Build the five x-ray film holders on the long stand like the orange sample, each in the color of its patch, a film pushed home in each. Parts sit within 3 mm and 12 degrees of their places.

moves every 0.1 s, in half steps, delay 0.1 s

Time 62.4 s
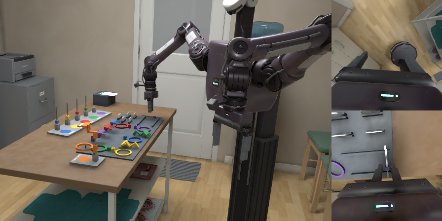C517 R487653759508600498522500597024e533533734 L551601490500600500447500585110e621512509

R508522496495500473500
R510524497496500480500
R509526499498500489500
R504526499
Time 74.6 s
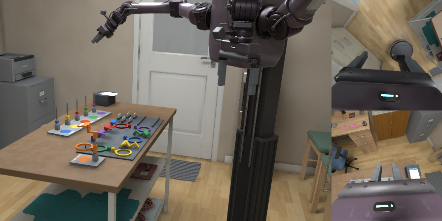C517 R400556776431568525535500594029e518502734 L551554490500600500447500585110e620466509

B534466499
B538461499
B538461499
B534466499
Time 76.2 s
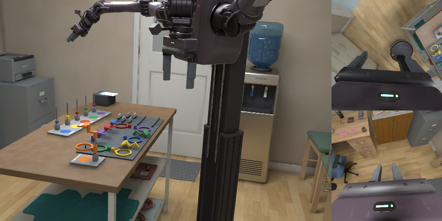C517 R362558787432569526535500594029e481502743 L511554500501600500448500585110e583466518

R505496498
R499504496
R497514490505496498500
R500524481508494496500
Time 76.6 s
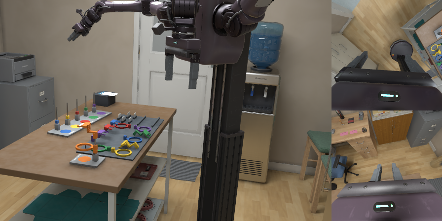C517 R363557786432568526535500594029e482502743 L512554500500600500448500585110e583466518

R504532470512492496500
R510544459515488495500
R516560448515486493500
R524578436516484491500 L504500499
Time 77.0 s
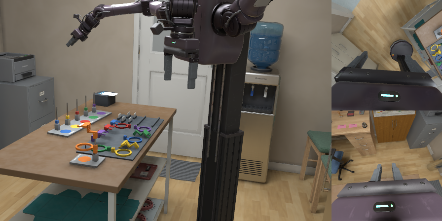C517 R363565780432569527529491595029e482502743 L512554500500600500448500585110e583466518

R537596424514480490500
R557608416510480489500
R580614411507480487500
R605616405503482486500
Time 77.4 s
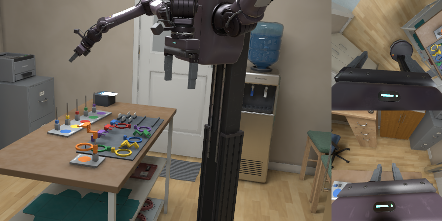C517 R371586764434571525514479597029e484500744 L512554500500600500448500585110e583466518

R630614401497486484500
R649606402493490485500
R664592407489494483500
R673574410485498482500
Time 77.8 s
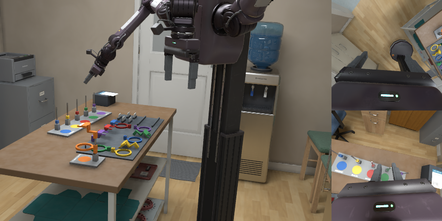C517 R398612742440578517501479598029e485497744 L512554500500600500448500585110e583466518

R676552415484504484500
R671532424484512484500
R659514433484516484500
R644500440486516485500
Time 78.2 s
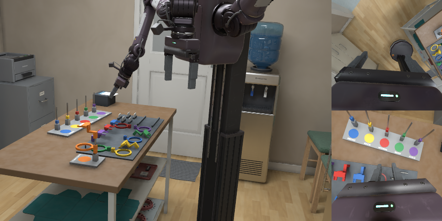C517 R437624724452587510503490599029e486493743 L512554500500600500448500585110e583466518

R623490450488518485500
R601486459489518488500e494488494
R579484468493516491500
R559486476494512492500
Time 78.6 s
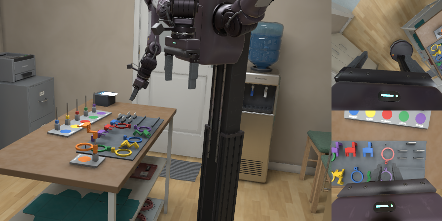C517 R465623712462592508516498599029e486489742 L512554500500600500448500585110e582466518

R537490485498508495500
R519496494499504497500
hold
hold
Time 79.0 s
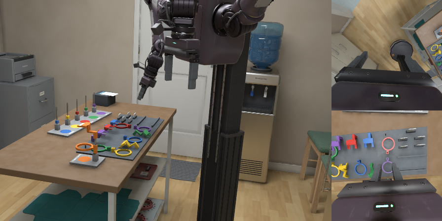C517 R473621708467594508523500597029e486488742 L512554500500600500448500585110e582466518

hold
R502498501
R502502501
R502524501
R502552501
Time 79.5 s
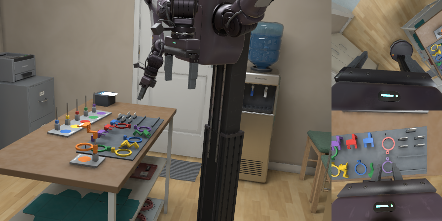C517 R473621708467594508522500597029e486489742 L512554500500600500448500585110e582466518

R499576502
R499592502
R499590502
R499578502
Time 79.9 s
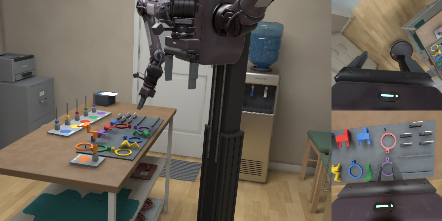C517 R473637708467594508522500597029e475506740 L512554500500600500448500585110e582466518

R499560502
R497540501
R499520502
hold
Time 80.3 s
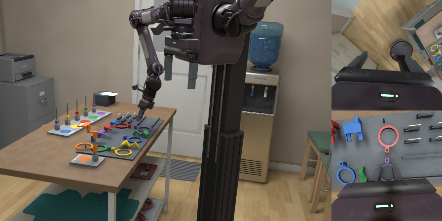C517 R472651709467594508522500597029e468520736 L512554500500600500448500585110e583466518

hold
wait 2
R500500500
hold
hold
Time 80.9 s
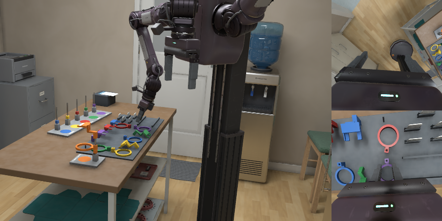C517 R472652709467594508522500597029e468520736 L512554500500600500448500585110e583466518

R492516504
R485534505
R488536504
R490530503
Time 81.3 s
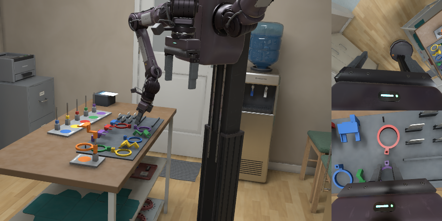C517 R470656709467594508522500597029e467523734 L512554500500600500448500585110e583466518

R492526504
R495522502
R497512501
hold
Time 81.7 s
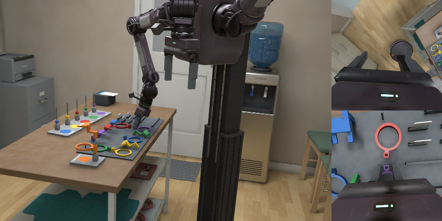C517 R468662710467594508522500597029e466528732 L512554500500600500448500585110e583466518

hold
R502498501500500500471
hold
hold
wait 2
